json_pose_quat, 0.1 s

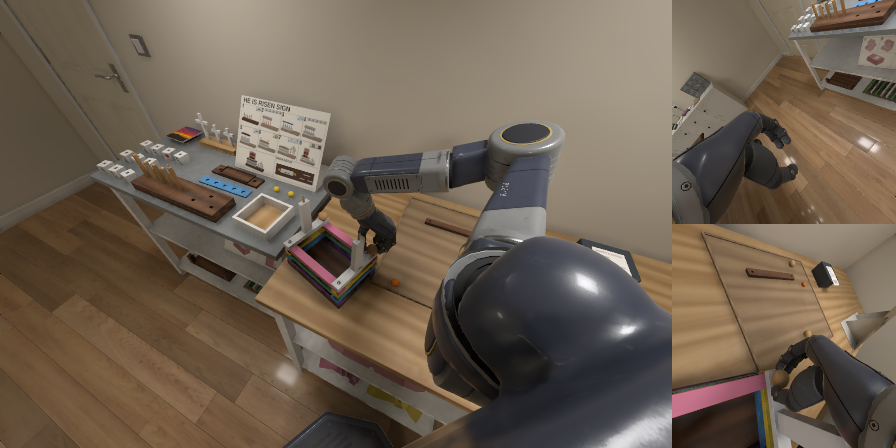R 391 -363 124, -5 19 -98, -49 -86 -14, 24, tips 15 27 124, 24 65 126, 6 67 126, -10 43 56, -22 42 51. L 386 410 251, 0 0 -100, -99 -17 0, 32, tips 15 -23 124, 23 -70 125, 7 -70 125, -10 -40 66, -22 -39 59. Base. Head -34 46. Camera 99 -46 650, 57 -39 -72, -56 -83 0
{"right": {"position": [0.391, -0.363, 0.124], "rotation": [0.085, -0.963, 0.251, 0.048], "gripper": 0.024, "thumb": [0.015, 0.027, 0.124], "index": [0.024, 0.065, 0.126], "middle": [0.006, 0.067, 0.126], "ring": [-0.010, 0.043, 0.056], "little": [-0.022, 0.042, 0.051]}, "left": {"position": [0.386, 0.410, 0.251], "rotation": [0.000, -0.765, 0.644, -0.001], "gripper": 0.032, "thumb": [0.015, -0.023, 0.124], "index": [0.023, -0.070, 0.125], "middle": [0.007, -0.070, 0.125], "ring": [-0.010, -0.040, 0.066], "little": [-0.022, -0.039, 0.059]}, "base": [0.000, 0.000, 0.000], "head": [-0.600, 0.804]}

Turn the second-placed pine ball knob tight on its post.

{"right": {"position": [0.390, -0.363, 0.124], "rotation": [0.077, -0.988, 0.119, 0.059], "gripper": 0.029, "thumb": [0.015, 0.024, 0.124], "index": [0.024, 0.067, 0.126], "middle": [0.006, 0.069, 0.126], "ring": [-0.011, 0.043, 0.055]}, "left": {"rotation": [0.000, -0.765, 0.644, 0.000], "middle": [0.006, -0.071, 0.125], "little": [-0.021, -0.039, 0.058]}}
